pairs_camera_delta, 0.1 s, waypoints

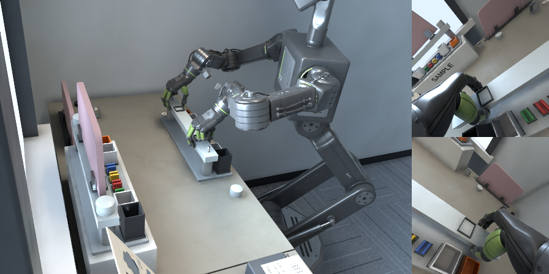R -124 -129 1641, -10 84 54, -92 13 -37, 42, tips 15 18 124, 23 75 126, 6 75 125, -10 43 56, -22 42 51. L -20 18 1433, -10 84 53, 92 -12 36, 42, tips 15 -17 124, 23 -74 125, 6 -74 125, -10 -43 56, -22 -42 51. Base. Camera 879, 10 -84 -53

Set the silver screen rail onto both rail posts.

R: position x=+0 y=+0 z=+1 rotation rx=-0.2 ry=+0.3 rz=+0.4 grip=+11 thumb thumb_x=+0 thumb_y=-8 thumb_z=+0 index index_x=+0 index_y=+8 index_z=+0 middle middle_x=+0 middle_y=+7 middle_z=+0 ring ring_x=+0 ring_y=+0 ring_z=+1 little little_x=+0 little_y=+0 little_z=+0 | L: position x=+1 y=+2 z=+0 rotation rx=-0.5 ry=-0.2 rz=+0.0 grip=-14 thumb thumb_x=+1 thumb_y=-36 thumb_z=-11 index index_x=-2 index_y=+19 index_z=-4 middle middle_x=-1 middle_y=+18 middle_z=-6 ring ring_x=+0 ring_y=+0 ring_z=+0 little little_x=+1 little_y=+0 little_z=+0 | base forward=+0 left=+0 turn_left=+0.0
